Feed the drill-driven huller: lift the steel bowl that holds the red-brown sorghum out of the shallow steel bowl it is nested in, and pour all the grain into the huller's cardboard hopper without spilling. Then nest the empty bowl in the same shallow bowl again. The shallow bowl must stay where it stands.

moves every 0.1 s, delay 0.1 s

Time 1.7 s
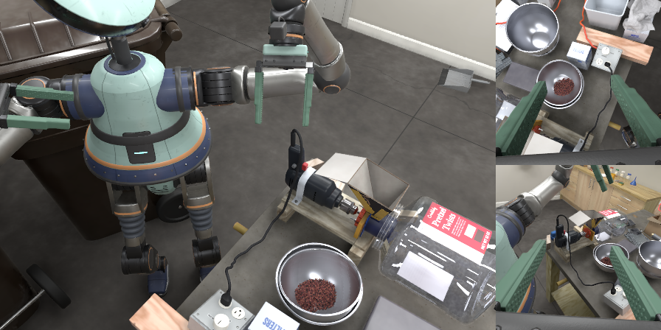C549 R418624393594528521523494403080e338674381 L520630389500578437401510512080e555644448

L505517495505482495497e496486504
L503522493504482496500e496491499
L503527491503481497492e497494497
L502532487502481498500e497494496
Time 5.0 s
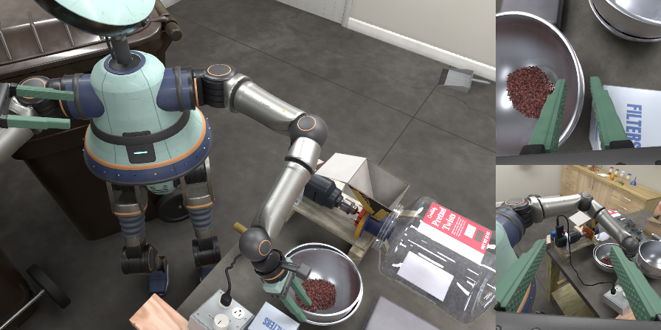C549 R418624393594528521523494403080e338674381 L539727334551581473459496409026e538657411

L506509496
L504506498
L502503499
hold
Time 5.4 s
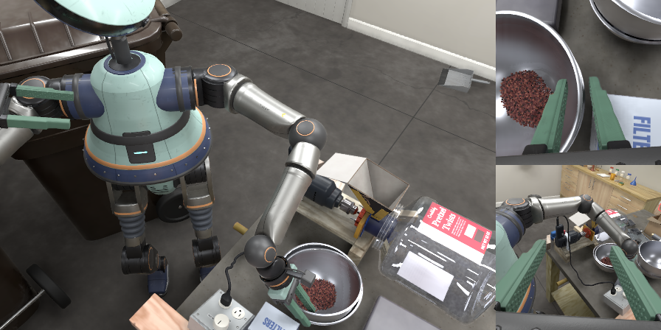C549 R418624393594528521523494403080e338674381 L541730332551581473459496409026e538660411

hold
L500499500500500500474
hold
hold
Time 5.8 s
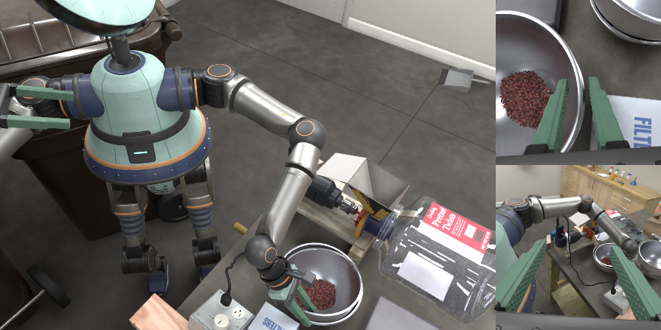C549 R418624393594528521523494403080e338674381 L541731332551581473459496409020e538660411

hold
hold
hold
hold
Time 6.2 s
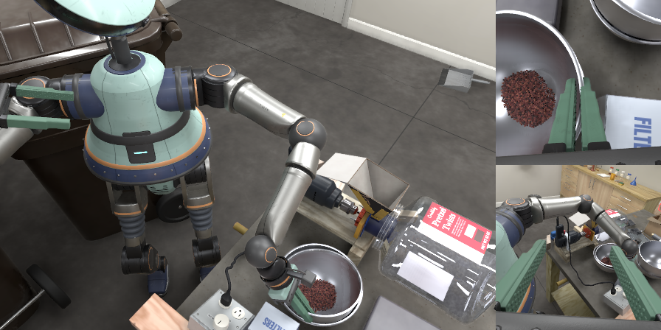C549 R418624393594528521523494403080e338674381 L541730332551581473459496409005e538660411

hold
L500497500
L500493500
L500485500
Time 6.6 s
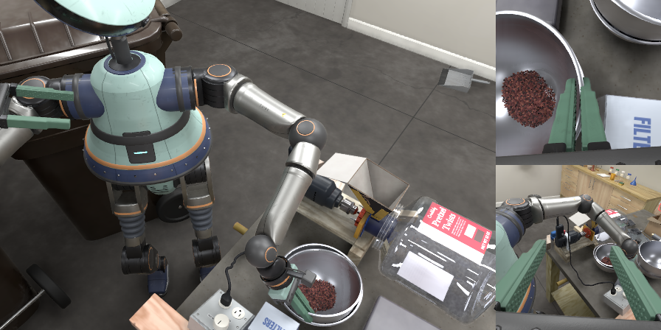C549 R418624393594528521523494403080e338674381 L541730332551582473459495409005e538660411

L500478501
L501468501499499501500
L502461501497498503500e507483511
L504457502494497505500e509481514
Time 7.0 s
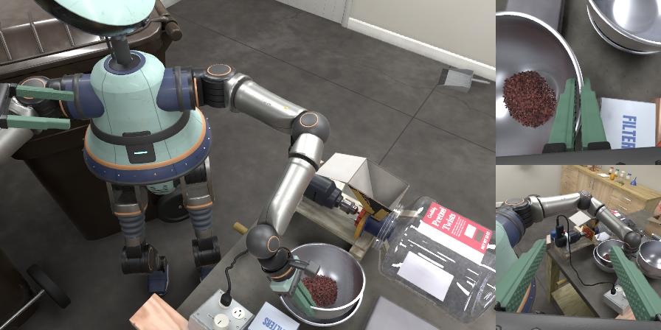C549 R418624393594528521523494403080e338674381 L541721332551582472460494409005e539656413

L505458503493496505500
L506462503493496506500
L505467504494497505500
L504475503495498504500
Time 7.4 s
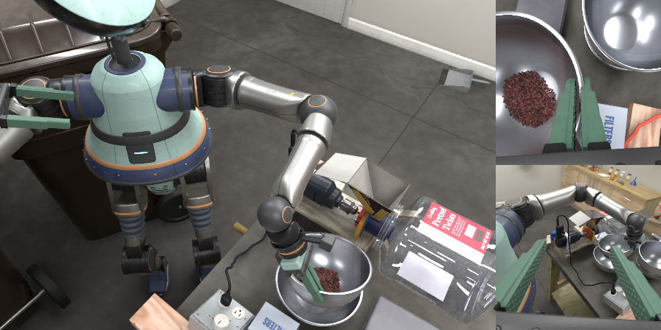C549 R418624393594528521523494403080e338674381 L544702334544583465466479408005e544650419

L503484502497499503500
L502493501
hold
hold
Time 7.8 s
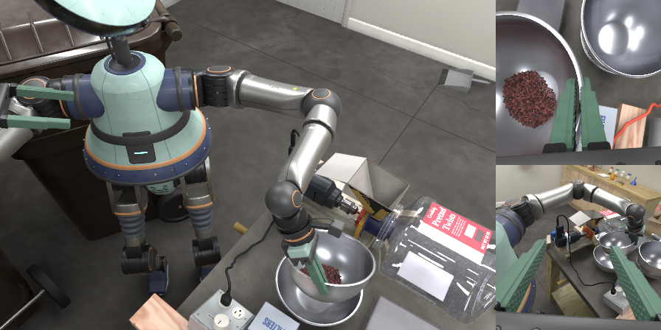C549 R418624393594528521523494403080e338674381 L545697334542583462468474409005e546648423

hold
hold
L500498501
L501492502499500502500
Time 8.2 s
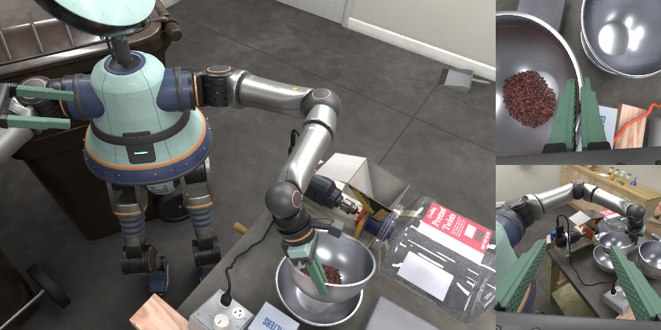C549 R418624393594528521523494403080e338674381 L545697334542583462468474409005e546648423

L503484504497500504500
L506473508494501508500
L509463512492502511500
L513455516491502513500
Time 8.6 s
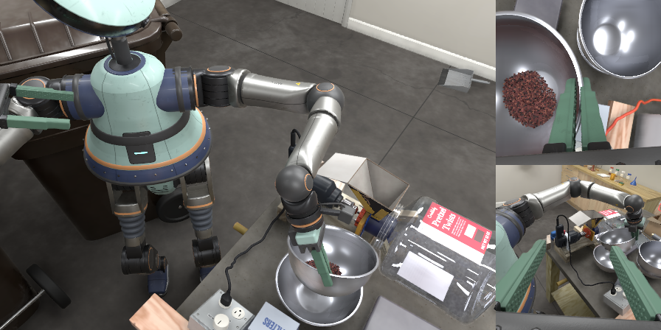C549 R418624393594528521523494403080e338674381 L547689337534583456470465411005e549648428

L516453520490502514500
L519454523490502514500
L521455526490502513500
L523457528490503512500
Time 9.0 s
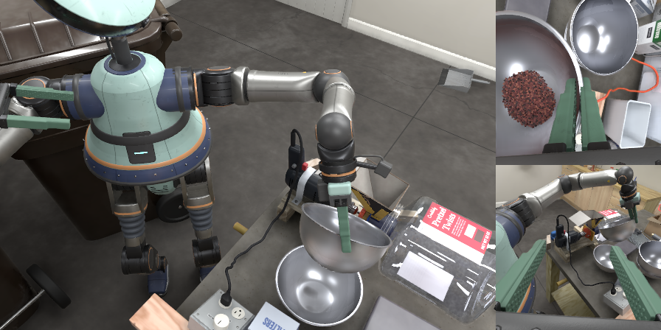C549 R418624393594528521523494403080e338674381 L554669346515581443477447418005e555649443

L525460530490503512500
L526464532490502512500
L527466534490502512500
L529470536489503513500
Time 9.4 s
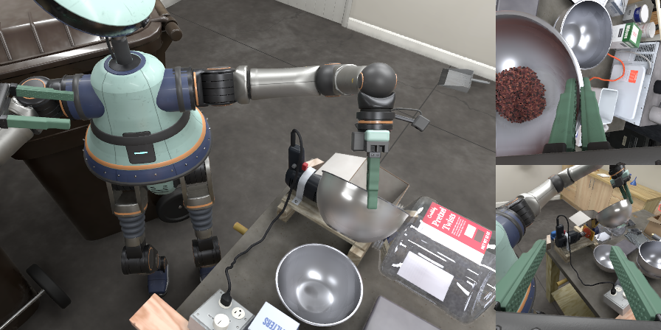C549 R418624393594528521523494403080e338674381 L565653359498572431485432429005e557652455

L530475537489503513500
L530483536488502513500
L527490533488502513500
L522494527489501512500
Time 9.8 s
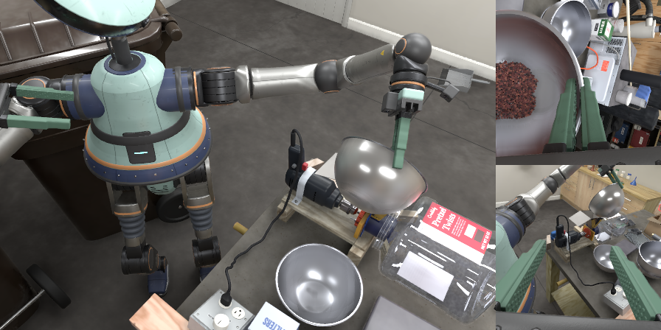C549 R418624393594528521523494403080e338674381 L577644375482557420497418442005e558657465

L516496519490500510500
L512498514491499508500
L511499512492500507500
L510499511493500507500
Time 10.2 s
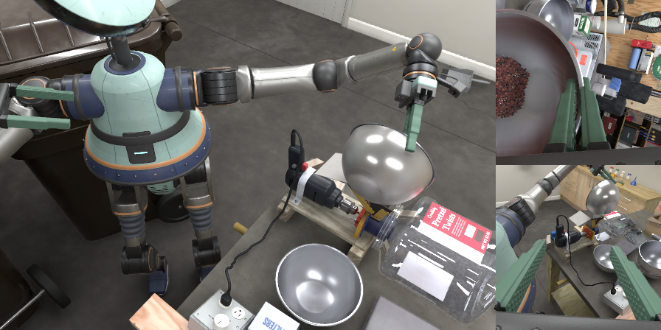C549 R418624393594528521523494403080e338674381 L584642383475542412509411455005e558662472

L509499510494500506500
L507500509494500505500e498508505
L506500509495500505500e498508504
L506499508495500505500
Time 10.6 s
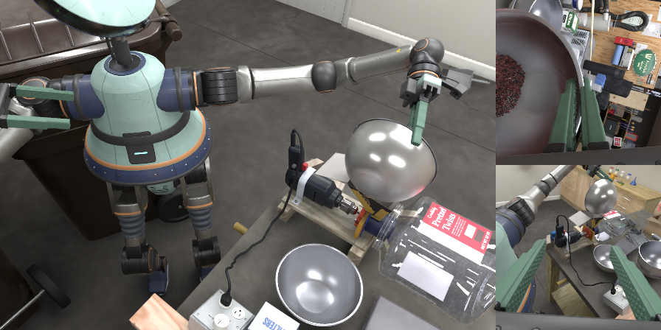C549 R418624393594528521523494403080e338674381 L588643388472531409516408464005e557665475

L506499508495500505500
L507501508495500505500
L507500508495500505500
L507500508495500504500
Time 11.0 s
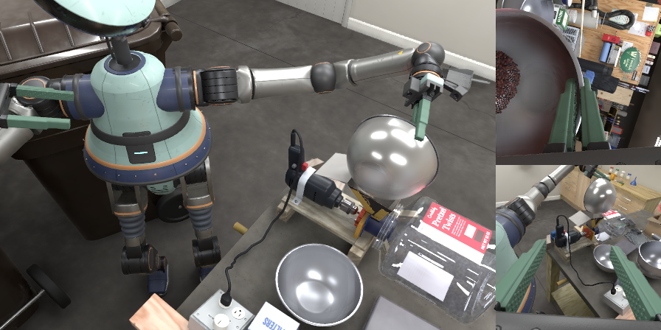C549 R418624393594528521523494403080e338674381 L591643391470522407522407471005e557667477

L507500509494500504500
L507500509494500505500
L507500508495500505500
L507501508495500505500
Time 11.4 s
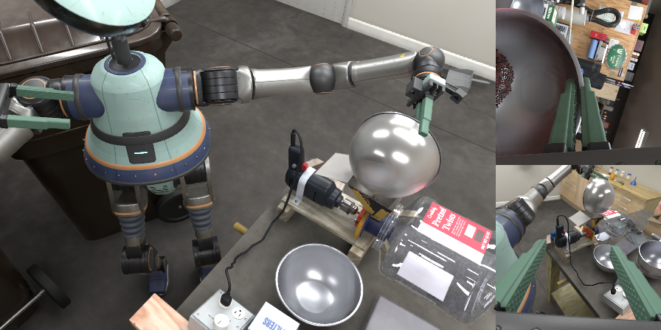C549 R418624393594528521523494403080e338674381 L594643395469513406528407478005e556669479

L507501508495499505500
L507501508495499505500
L506501508495500505500
L506502508495501505500
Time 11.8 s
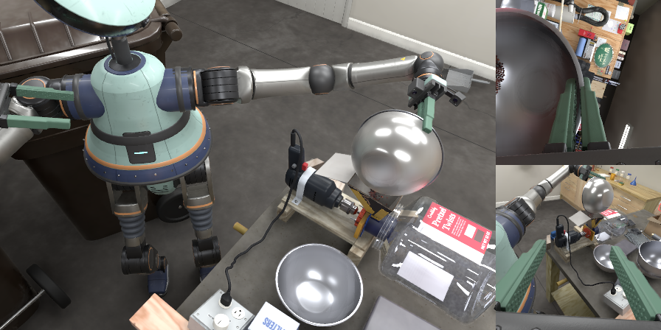C549 R418624393594528521523494403080e338674381 L597644398469504405535407485005e555671480

L507502508494500504500
L507502508494500504500
L507502509495500505500
L507502508495500505500
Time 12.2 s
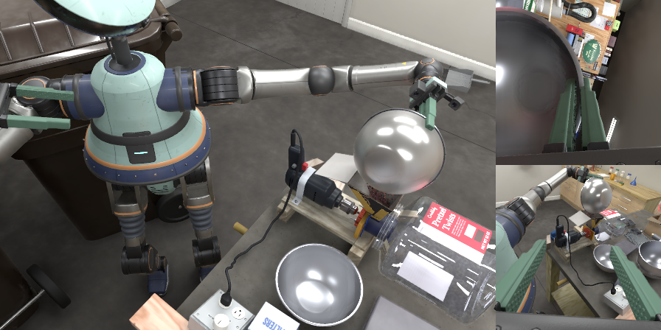C549 R418624393594528521523494403080e338674381 L600645402469494405540409492005e555672481

L507503509494500505500
L507504509494500506500
L508505509494500506500
L507504508494500505500
